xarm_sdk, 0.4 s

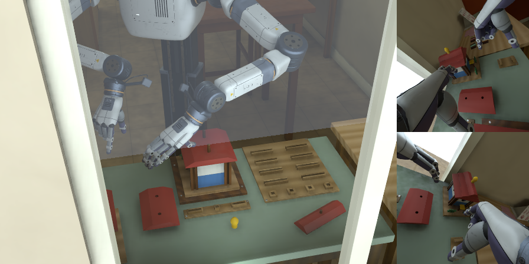R 558 25 200, 0 0 -100, 100 0 0, 66, tips 15 -9 124, 15 100 125, 6 43 74, -10 40 66, -21 39 59. L 573 207 184, 0 -17 -99, -79 60 -10, 96, tips 15 36 106, 21 -130 107, 4 -131 108, -13 -131 105, -31 -125 83. Base. Camera 1617 663 1066, -77 -27 -57, -30 95 -4
right.set_servo_cartesian([557.9, 25.1, 199.7, -180.0, 0.1, 90.0])
right.set_gripper_position(581)
right.move_thumb(15.1, -8.8, 124.1)
right.move_index(15.3, 100.3, 125.5)
right.move_middle(6.4, 43.5, 73.8)
right.move_ring(-9.6, 40.1, 65.8)
right.move_little(-21.3, 39.4, 59.4)
left.set_servo_cartesian([573.2, 206.6, 184.3, -174.0, -7.9, -127.8])
left.set_gripper_position(850)
left.move_thumb(15.0, 36.2, 105.8)
left.move_index(21.2, -129.7, 106.8)
left.move_middle(3.9, -130.5, 108.1)
left.move_ring(-12.8, -130.6, 104.9)
left.move_little(-30.7, -125.2, 83.1)
base.move(0.0, 0.0, 0.0)

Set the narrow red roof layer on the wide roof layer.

right.set_servo_cartesian([557.7, 25.2, 199.9, -179.9, 0.0, 90.1])
right.set_gripper_position(578)
right.move_thumb(15.1, -8.9, 124.3)
right.move_index(15.2, 102.4, 125.2)
right.move_middle(6.3, 43.5, 73.4)
right.move_ring(-9.6, 40.1, 65.9)
right.move_little(-21.1, 39.5, 59.4)
left.set_servo_cartesian([606.2, 186.8, 164.8, -174.9, -2.2, -144.7])
left.move_thumb(14.9, 36.1, 105.8)
left.move_middle(3.8, -130.6, 108.1)
left.move_ring(-12.8, -130.7, 104.8)
left.move_little(-30.8, -125.5, 82.9)
